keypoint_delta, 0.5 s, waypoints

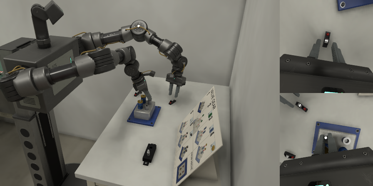R 51 724 1205, 45 89 5, 9 1 -100, 10. L 201 769 1313, -11 98 -14, -75 0 66, 32. Base. Camera 830, 0 50 87, 100 0 0

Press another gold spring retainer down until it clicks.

R499501500500499514502499484 L499500500501499499501499500 B500500500
